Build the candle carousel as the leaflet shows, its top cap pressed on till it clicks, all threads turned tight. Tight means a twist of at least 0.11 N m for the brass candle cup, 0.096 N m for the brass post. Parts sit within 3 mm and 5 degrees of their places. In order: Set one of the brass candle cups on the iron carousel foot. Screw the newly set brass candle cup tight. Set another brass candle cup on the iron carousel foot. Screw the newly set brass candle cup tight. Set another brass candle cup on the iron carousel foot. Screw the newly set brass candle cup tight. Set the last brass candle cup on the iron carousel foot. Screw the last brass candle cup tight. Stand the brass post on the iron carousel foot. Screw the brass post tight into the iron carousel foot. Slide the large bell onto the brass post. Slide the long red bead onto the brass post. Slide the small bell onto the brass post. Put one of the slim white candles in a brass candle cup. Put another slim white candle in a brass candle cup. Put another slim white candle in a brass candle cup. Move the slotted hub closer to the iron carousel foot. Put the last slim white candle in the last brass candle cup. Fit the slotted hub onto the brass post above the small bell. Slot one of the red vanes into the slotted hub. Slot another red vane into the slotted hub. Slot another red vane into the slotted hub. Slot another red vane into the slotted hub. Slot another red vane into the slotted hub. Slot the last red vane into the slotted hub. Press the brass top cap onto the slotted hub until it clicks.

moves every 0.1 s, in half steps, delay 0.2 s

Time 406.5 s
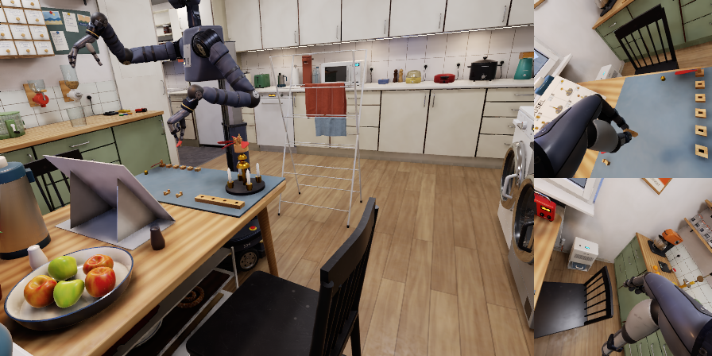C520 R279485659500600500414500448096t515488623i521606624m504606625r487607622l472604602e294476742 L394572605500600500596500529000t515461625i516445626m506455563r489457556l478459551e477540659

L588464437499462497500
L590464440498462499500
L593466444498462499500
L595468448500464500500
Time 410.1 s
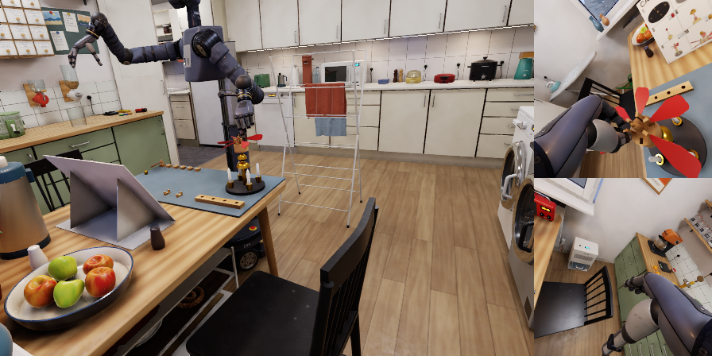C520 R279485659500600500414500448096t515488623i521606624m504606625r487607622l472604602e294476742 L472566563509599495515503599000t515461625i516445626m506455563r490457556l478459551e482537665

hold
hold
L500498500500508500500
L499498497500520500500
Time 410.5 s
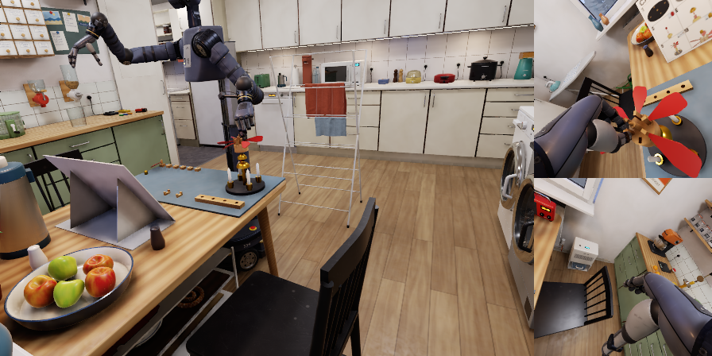C520 R279485659500600500414500448096t515488623i521606624m504606625r487607622l472604602e294476742 L472567563509599495515503599000t515461625i516445626m506455563r490457556l478459551e481537665

L500500496500530500500
L500500496500538500500
L498500495500542500500
L498500495499544502500
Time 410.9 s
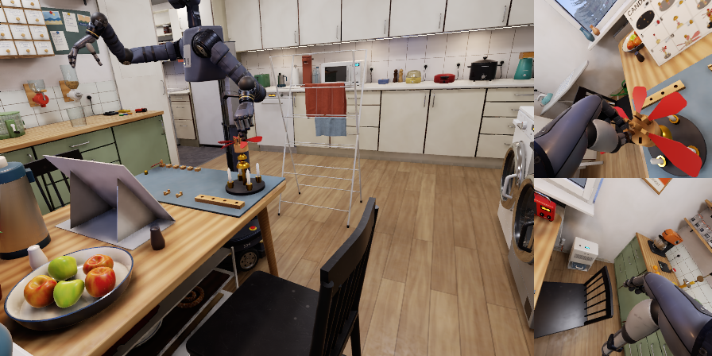C520 R279485659500600500414500448096t515488623i521606624m504606625r487607622l472604602e294476742 L472567562509599494530503595000t515461625i516445626m506455563r490457556l478459551e485535665

L497500494499544502500
L497498494500542500500
L496500495500542500500
L497500496500542500500
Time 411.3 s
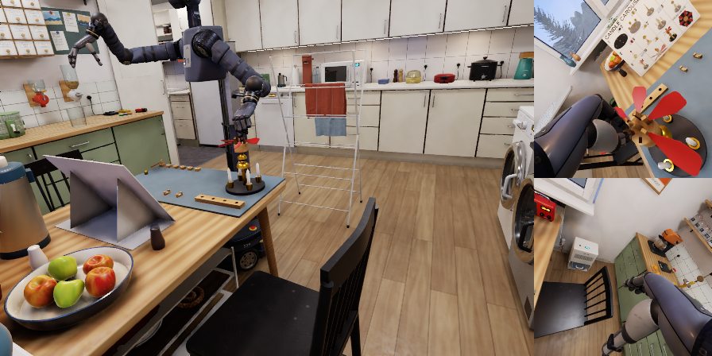C520 R279485659500600500414500448096t515488623i521606624m504606625r487607622l472604602e294476742 L471567561506599491559503581000t515461625i516445626m506455563r490457556l478459551e491528661

L497500498500534500500
L497498498500524500500
L498500499500514500500
hold
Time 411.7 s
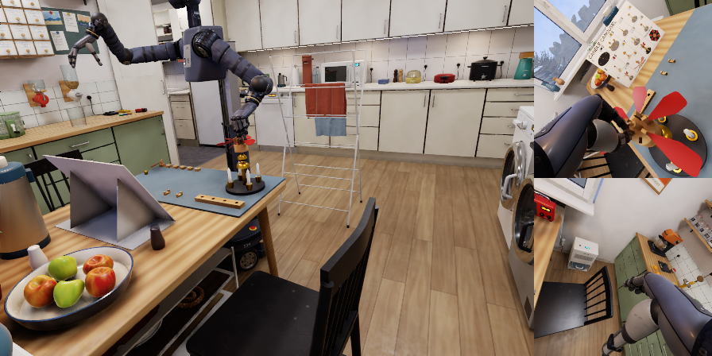C520 R279485659500600500414500448096t515488623i521606624m504606625r487607622l472604602e294476742 L470567560504599490580503561000t515461625i516445626m506455563r490457556l478459551e494524655

hold
hold
L502498501500496500500t501496499i501505499
L502500501500492500500t501500500i500501500
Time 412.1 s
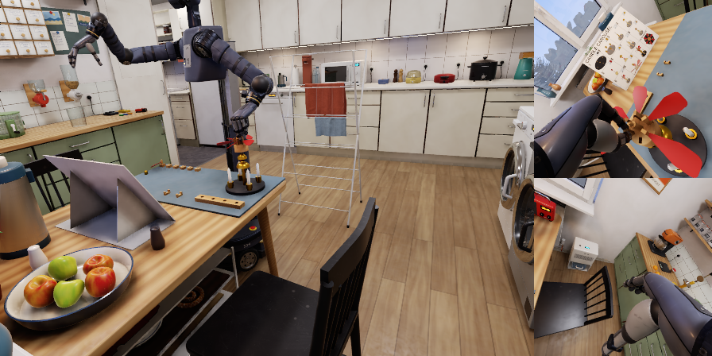C520 R279485659500600500414500448096t515488623i521606624m504606625r487607622l472604602e294476742 L470567560503599490581503559000t515461625i516445626m506455563r490457556l478459551e494524654

Lt500502500i500499500
L499500502t500503500i500497500
Lt500503500i500496500
L500496500t500504500i499495500m500500502r500501502l500501501
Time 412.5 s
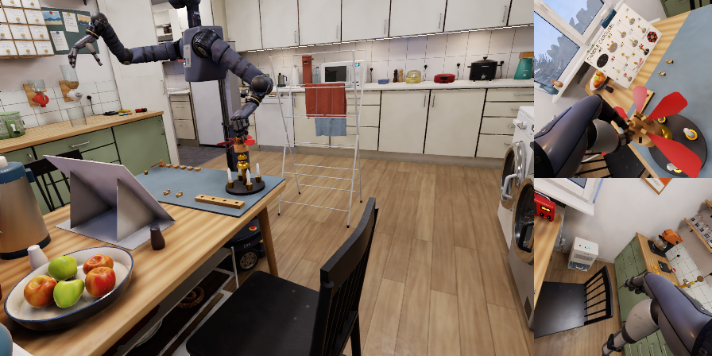C520 R279485659500600500414500448096t515488623i521606624m504606625r487607622l472604602e294476742 L470567560504599490579503561000t515463625i516444626m506455563r490457556l478459551e494524655

L499474502i499497499m500503504r501504504l501503503
L492450507m500501507r500501505l501502505
L468446525500508500500t500502500i500498500m500500504r500501503
L442456548502516501500i500498500m500500502r500499505
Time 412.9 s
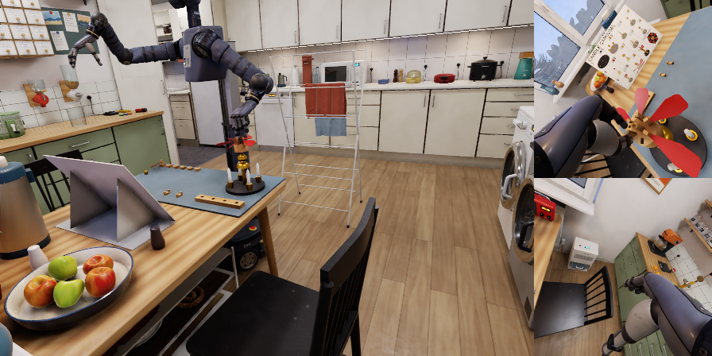C520 R279485659500600500414500448096t515488623i521606624m504606625r487607622l472604602e294476742 L470563560504599490579503561004t515467625i515440626m506457566r490460559l478461553e495523655

L425480561503520502500m500500502l500500502
L417504566503522502500
L417520568502522501500m500500502r500500502l500500502
L417524566502522501500m500500502
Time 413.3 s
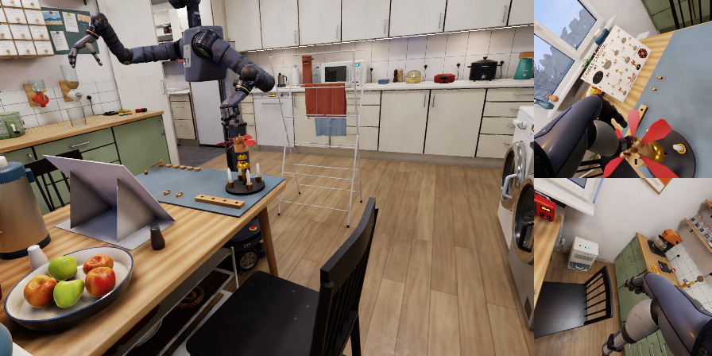C520 R279485659500600500414500448096t515488623i521606624m504606625r487607622l472604602e294476742 L457556570502600490585503552006t515469625i516438625m507457570r490459564l478461557e496522659

L417524566503522502500m500500502r500501501l501500502
L416524565503524502500m500500502r500501501
L416524565502522501500m500499502
L416524565502522501500e482520515
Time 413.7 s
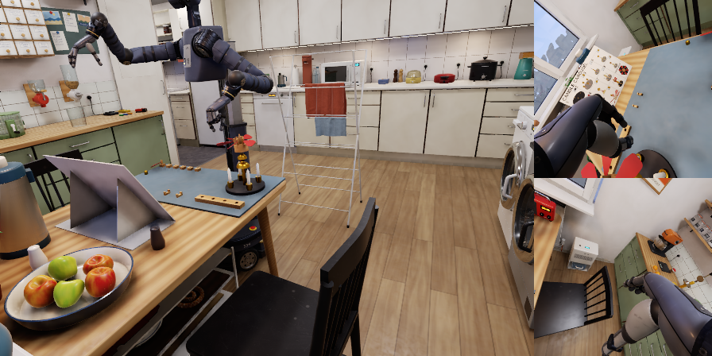C520 R279485659500600500414500448096t515488623i521606624m504606625r487607622l472604602e294476742 L440561585501600492593502538006t515469625i516437625m507457573r490459566l479461559e495525666

L417526568503522499500e480520512
L417526566503522499500e480520507
L417526566503522502500
L417528566503522502500
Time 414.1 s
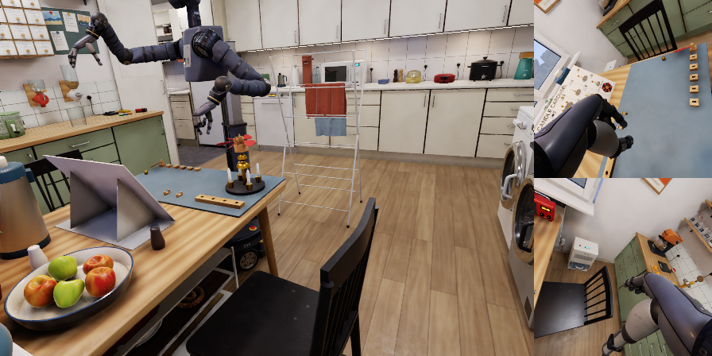C520 R279485659500600500414500448096t515488623i521606624m504606625r487607622l472604602e294476742 L422567600500600493598501522007t515469625i516437625m507456574r490460566l479461559e491528669

L418530565502522501500
L418530565503522499500
L418530565503522499500e462532495
L418532565502522501500e456534496
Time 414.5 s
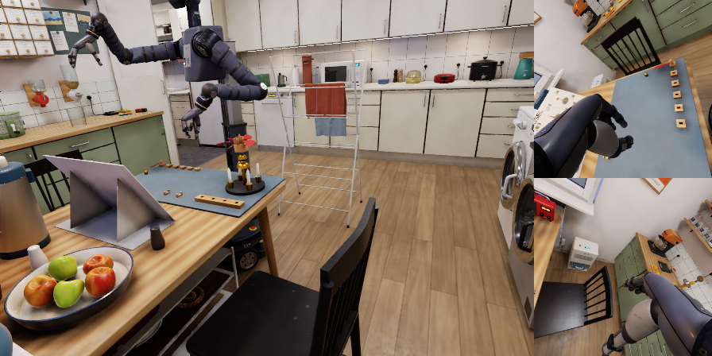C520 R279485659500600500414500448096t515488623i521606624m504606625r487607622l472604602e294476742 L404573614499600495600501506007t515469625i516437625m507456574r490460566l479461559e487533669

L418534565502522501500e455534495
L418534565503522499500e452534492
L418534565503522499500e447534493
L418536565502522501500e443532496
